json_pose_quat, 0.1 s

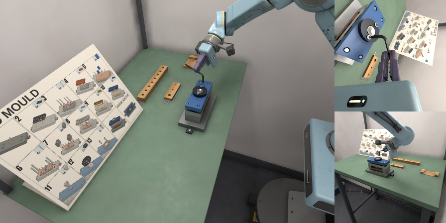R 614 -7 167, 25 83 -50, 23 45 87, 4. Camera 440 576 570, 33 -62 -71, -91 -41 -6
{"arm": {"position": [0.614, -0.007, 0.167], "rotation": [0.049, 0.164, 0.849, 0.500], "gripper": 0.004}}

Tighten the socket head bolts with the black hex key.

{"arm": {"position": [0.615, -0.006, 0.164], "rotation": [0.043, 0.153, 0.851, 0.501], "gripper": 0.000}}
